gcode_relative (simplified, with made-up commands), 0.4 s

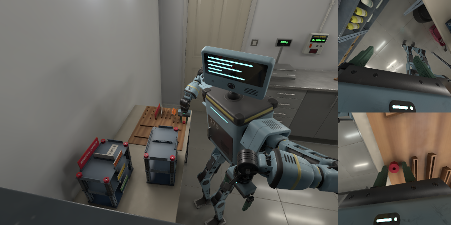R 100 -471 26, 0 -1 -100, 85 -53 0, 39. L 286 392 317, 0 0 -100, 0 -100 0, 110. Base. Camera 694 672 1032, -30 -76 -58, -93 37 0

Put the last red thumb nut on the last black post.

T1 G91 G1 X0.0 Y0.0 Z0.0 A0.0 B0.0 C0.0 S0.0
